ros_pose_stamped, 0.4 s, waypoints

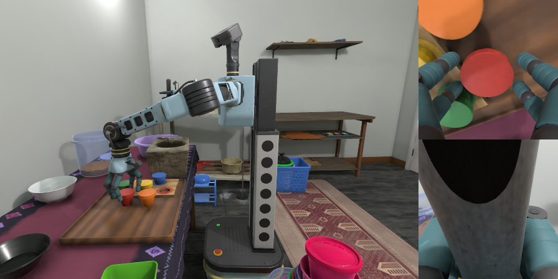R 523 -323 1077, 95 31 -5, 31 -95 0, 0, tips 19 12 115, 19 -17 84, -19 -20 80, -19 10 103. L 455 438 763, 0 0 -100, 45 89 0, 59, tips 18 38 131, 19 -38 131, -19 -38 131, -19 38 131. Base. Camera 118 1118 1106, 5 -97 -22, -100 -5 -2
right_pose: {position: {x: 0.5230, y: -0.3229, z: 1.0775}, orientation: {x: -0.715, y: -0.114, z: -0.681, w: 0.107}}
right_gripper: {position: 0.0000}
right_thumb: {thumb_x: 0.0186, thumb_y: 0.0125, thumb_z: 0.1145}
right_index: {index_x: 0.0186, index_y: -0.0169, index_z: 0.0838}
right_middle: {middle_x: -0.0186, middle_y: -0.0203, middle_z: 0.0803}
right_ring: {ring_x: -0.0186, ring_y: 0.0104, ring_z: 0.1029}
left_pose: {position: {x: 0.4548, y: 0.4378, z: 0.7633}, orientation: {x: -0.233, y: -0.972, z: 0.001, w: 0.002}}
left_gripper: {position: 0.0591}
left_thumb: {thumb_x: 0.0185, thumb_y: 0.0376, thumb_z: 0.1314}
left_index: {index_x: 0.0186, index_y: -0.0377, index_z: 0.1310}
left_middle: {middle_x: -0.0186, middle_y: -0.0380, middle_z: 0.1310}
left_ring: {ring_x: -0.0186, ring_y: 0.0376, ring_z: 0.1312}
base: {forward: 0.0000, left: 0.0000, turn_left: 0.000}

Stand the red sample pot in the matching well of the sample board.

right_pose: {position: {x: 0.5228, y: -0.3209, z: 1.0795}, orientation: {x: -0.722, y: -0.115, z: -0.674, w: 0.104}}
right_thumb: {thumb_x: 0.0186, thumb_y: 0.0255, thumb_z: 0.1033}
right_index: {index_x: 0.0186, index_y: -0.0210, index_z: 0.0847}
right_middle: {middle_x: -0.0186, middle_y: -0.0223, middle_z: 0.0853}
right_ring: {ring_x: -0.0186, ring_y: 0.0174, ring_z: 0.0924}
left_pose: {position: {x: 0.4544, y: 0.4381, z: 0.7636}, orientation: {x: -0.233, y: -0.973, z: 0.001, w: 0.003}}
left_gripper: {position: 0.0357}
left_thumb: {thumb_x: 0.0185, thumb_y: 0.0256, thumb_z: 0.1314}
left_index: {index_x: 0.0186, index_y: -0.0257, index_z: 0.1310}
left_middle: {middle_x: -0.0186, middle_y: -0.0260, middle_z: 0.1310}
left_ring: {ring_x: -0.0186, ring_y: 0.0256, ring_z: 0.1312}
base: {forward: -0.0002, left: 0.0000, turn_left: 0.000}
